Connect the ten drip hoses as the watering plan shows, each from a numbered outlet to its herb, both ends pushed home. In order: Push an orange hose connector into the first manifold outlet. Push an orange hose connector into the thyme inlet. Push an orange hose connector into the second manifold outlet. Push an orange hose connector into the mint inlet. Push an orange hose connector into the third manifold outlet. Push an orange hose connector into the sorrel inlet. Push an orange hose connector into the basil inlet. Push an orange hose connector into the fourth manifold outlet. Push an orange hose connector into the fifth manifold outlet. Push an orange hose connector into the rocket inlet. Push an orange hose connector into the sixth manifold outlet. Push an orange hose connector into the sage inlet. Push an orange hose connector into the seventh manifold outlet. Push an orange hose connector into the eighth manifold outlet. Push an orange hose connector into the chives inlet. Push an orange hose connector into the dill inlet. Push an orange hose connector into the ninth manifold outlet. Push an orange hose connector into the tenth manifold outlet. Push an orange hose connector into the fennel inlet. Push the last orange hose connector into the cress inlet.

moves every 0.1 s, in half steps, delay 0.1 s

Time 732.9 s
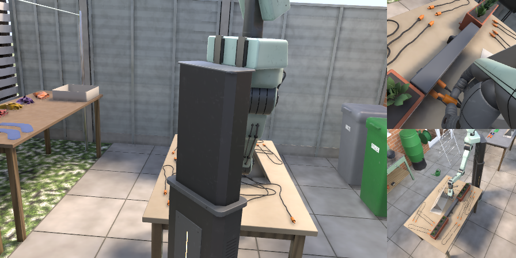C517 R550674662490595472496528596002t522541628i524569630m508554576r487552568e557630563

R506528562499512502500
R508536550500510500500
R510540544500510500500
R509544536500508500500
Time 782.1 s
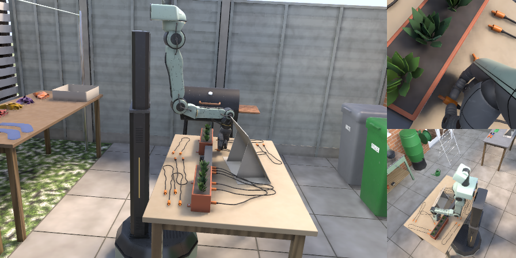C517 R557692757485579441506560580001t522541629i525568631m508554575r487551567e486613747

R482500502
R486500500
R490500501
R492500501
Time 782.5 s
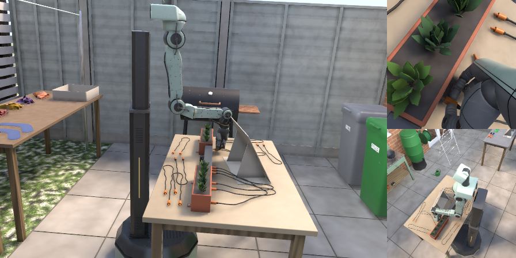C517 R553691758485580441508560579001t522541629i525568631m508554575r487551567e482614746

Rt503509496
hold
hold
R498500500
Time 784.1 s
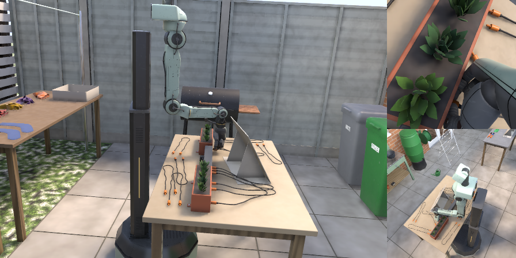C517 R550691758486581443522559578000t519543628i524568631m508554576r487551567e473614744

R470502499
hold
hold
hold
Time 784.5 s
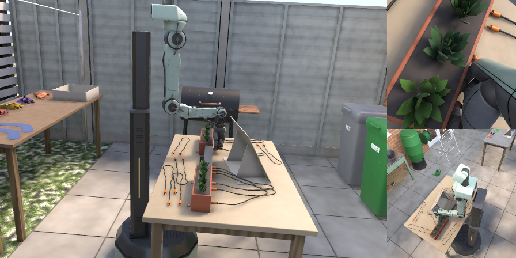C517 R549691758486581443523559578000t516544628i524569632m508554576r487551567e472614744

R490502497t505511495i503487493
R502502496t501500500i500499500
R504502496t499499500i499500500
R504502496500496502500i499501500
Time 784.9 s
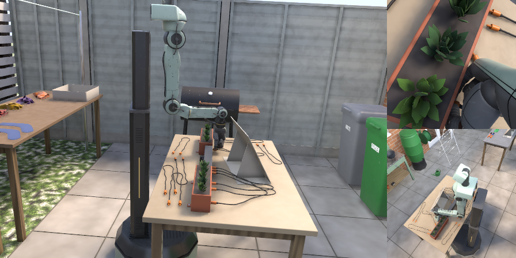C517 R549691758485581443522559578000t517543628i525569632m508554576r487551567e474614744

R519506496500490516500t500499500
R533508496503484528500i500501500
R535506496504488521500t500495500i499505499m500500501r500500501
R524502499501496508500t503495500i499506499m500499506r500498506
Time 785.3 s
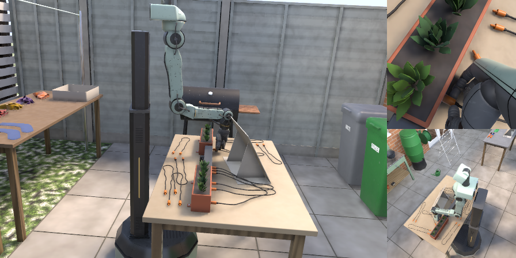C517 R553692757479579442508560580003t516541628i524571632m508554576r487551567e483614746

R510498499t504497501i499504499m500498509
Rt505500500i500500499m500498509r500499506
R500498500t503501500m500500507r500499507
Rt502501500m500501505r500499506
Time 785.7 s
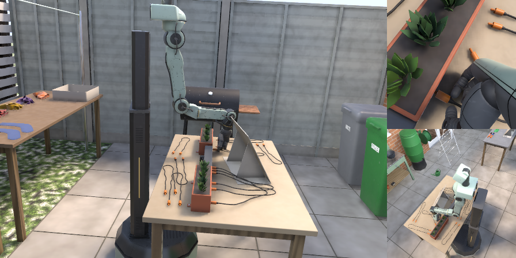C517 R555692757478579442506560580007t521537629i524575631m508552585r487549574e489613747

Rm500500503
Rm500500502r500500502
Rt500502500i500497500
Rt501504500i501495500
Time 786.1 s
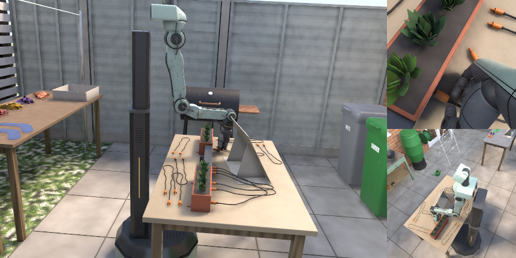C517 R555693757478579442506560580006t522538629i524575630m508552589r487548579e489613747

Rt500504500
Rt500503500i500495500
Rt500503500i500495500
Rt500503500i500495500
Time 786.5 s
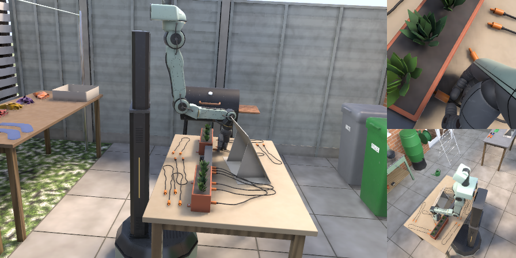C517 R555693757478579442506560580000t522542629i524569631m508552589r487549580e489613747

Rt500503500i501495500
Rt500500499i500499499
Rt501509495i502491495m500500498r500500498
Rt503518490i504483489m500500496r500500496
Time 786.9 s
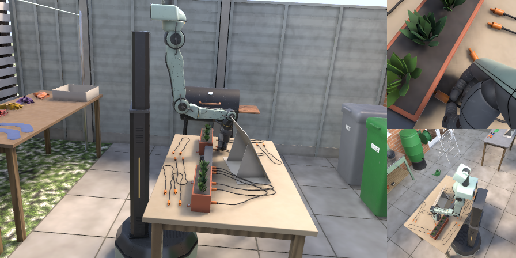C517 R555693757478579442506560580000t522543629i525566631m508552589r487549580e489613747

Rt504524486i505478485
Rm500500496r500500496
R496500500m500500496r500500497
R492498501m500500496r500500497
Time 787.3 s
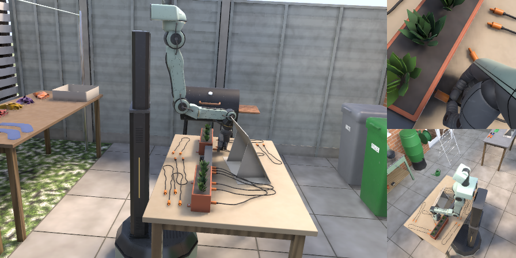C517 R555693757478579442507560580000t522546628i525565630m508552585r487549575e489613747

R488498501m500500496r500501497
R486500498m500500496r500501497
R482500498500502498500
R480500498500506496500m500500497r500501497
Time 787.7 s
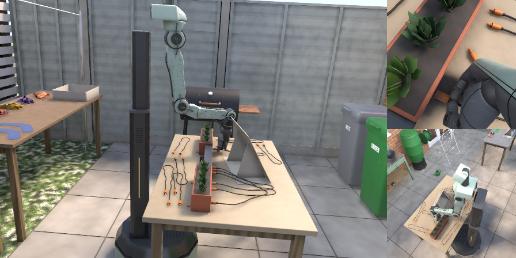C517 R555692757478579442507560580000t522546628i525565630m508552579r487550571e488613747

R478500498498506496500
R476500497m500501498r500501498
R472500497m500501498r500501498
R470500497
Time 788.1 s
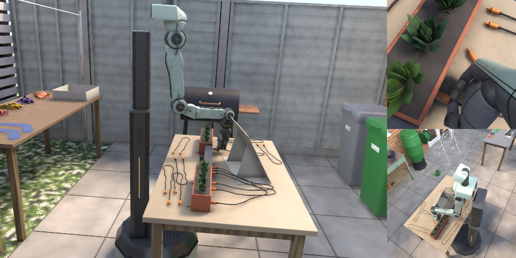C517 R554692757479579443512560579000t520546627i525565630m508553577r487551568e485614747

R470502497
hold
hold
R472504495
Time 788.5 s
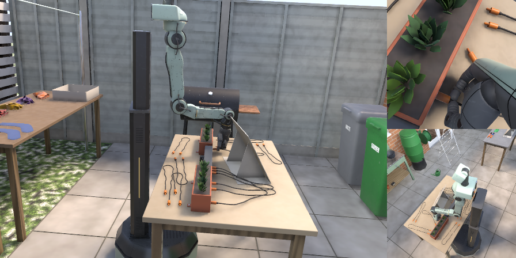C517 R554691757479579443513560579000t520547627i525566630m508553576r487551567e484614747

R475506493
hold
R476502497
R478502498
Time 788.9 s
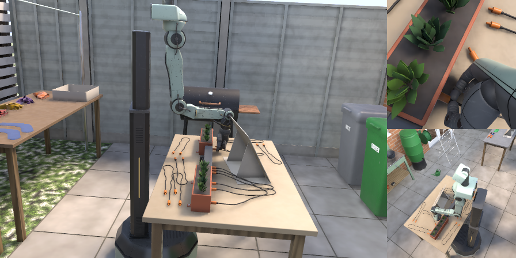C517 R553692757478579443513560579000t520547627i525566630m508553576r487551567e484614746

hold
hold
R494502499t506520488m500501500
R508502503t504513492i503486491m500500503r500499503
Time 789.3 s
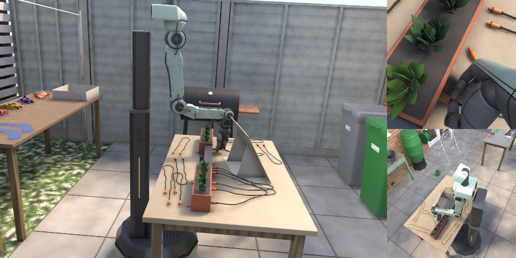C517 R553692757478579443512560579000t520547628i525565630m508553576r487551567e484614746

R508500503t502499498i500501497m500498508r500497507
R506498503t502489502i499512500m500500510r500499509
R506496503t501488503i498514501m500500511r500500508
R506496505t500489502i498512502r500500506
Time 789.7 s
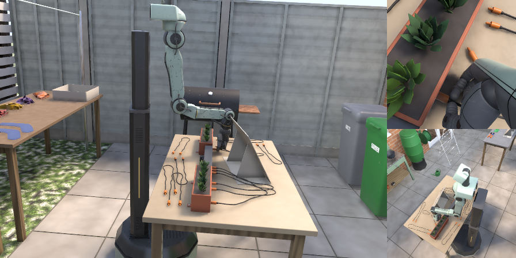C517 R554692757478579443511560579002t522541628i524571629m508553584r487549575e486613747

R503490508t500496500i499504501r500499504
R502480514
R505466525
R511456531502502500500
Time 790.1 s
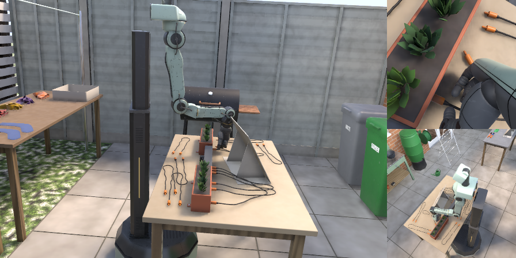C517 R555689760479579443511560579013t522534629i523579631m508553590r487549580e486613747

R517450530512510497500
R521448530525520493500
R515462548536528486500
R509482567542534481500
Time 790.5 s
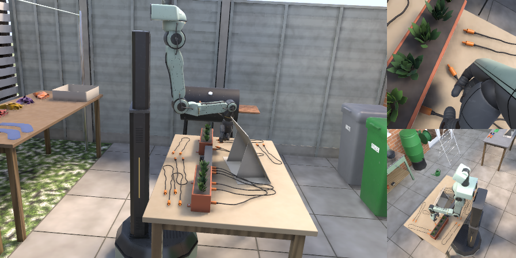C517 R559678768477587456523549584013t522534629i523579631m508553590r487548580e487613747

R504502569545536479500
R504520557545538477500
R511538531538534480500
R517546508532528485500
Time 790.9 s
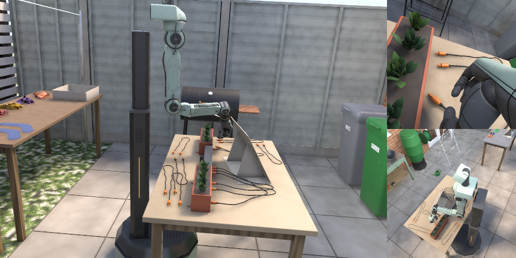C517 R561680783485599491551515585013t522534629i523579631m508553590r487549580e476614745

R519544496521520490500
R513536491511512493500
R505520494504506496500
R500506498502502498500
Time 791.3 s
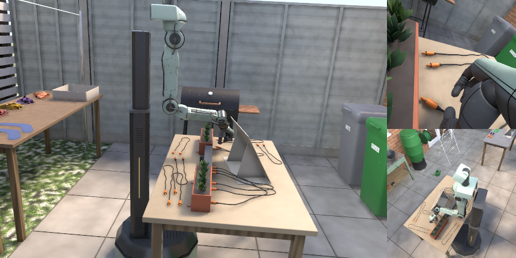C517 R565689783491599506562501579013t522534629i523579631m508553590r487549580e472614744

hold
hold
R498502498
R498502498500502500500
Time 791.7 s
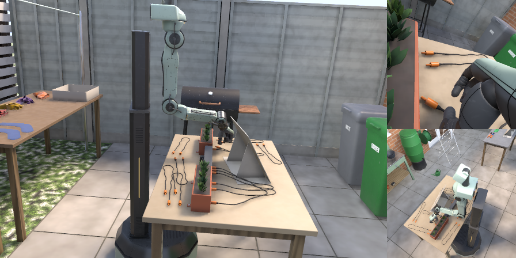C517 R565689783492599507562500579013t522534629i523579631m508553590r487549580e471614744

hold
hold
hold
R491512507
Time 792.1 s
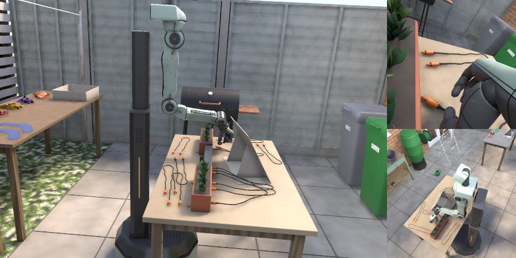C517 R564689783492599507563500578013t522534629i523579631m508553590r487548580e471614744

R482524514
R480528516
R480526516
R487526511
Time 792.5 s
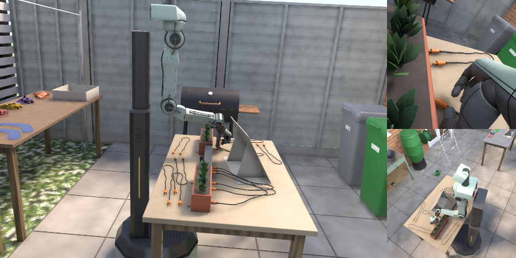C517 R561694786492599507563500578013t522534629i523579631m508553590r487549580e469614744

R493524505
R498518502
R500514500
R500508500
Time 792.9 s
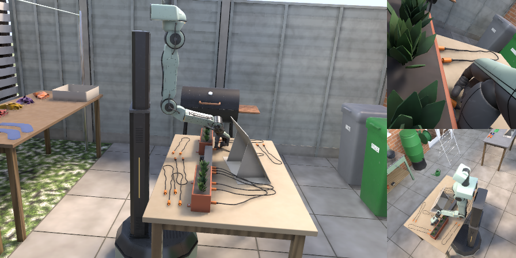C517 R560699787492599507563500578013t522534629i523579631m508553590r487549580e469614744

hold
hold
Rt500504500i501496500
Rt500505500i501495500
Ri501495500
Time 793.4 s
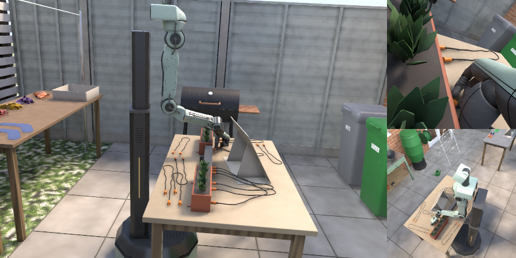C517 R560699787492599507563500578012t522535629i523578631m508553590r487549580e469614744

Ri500495500
Ri500495500
Rt500501500i500495500
Rt500497500i500499500
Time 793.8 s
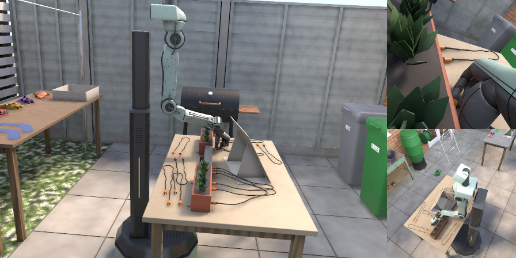C517 R560699787492599507563500578004t522539629i524571631m508553590r487549580e469614744

Rt500501498i500498498m500500499r500500499
Rt501505497i501495497m500499496r500500496
Rt501508496i502493496
R500498500m500500496r500500496
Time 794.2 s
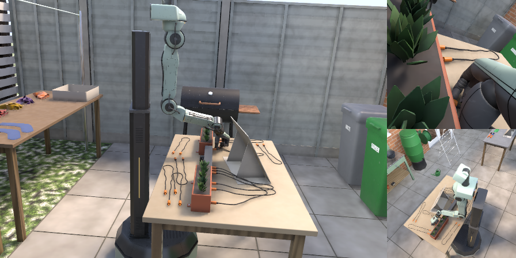C517 R560699787492599507563500578003t522539628i524569630m508553588r487549579e469614744

R500494500t501508498i501492497m500500496r500500497
R500488500m500500496r500500497
R500482500m500500496r500500497
R500474500t501508497m500500496r500501497
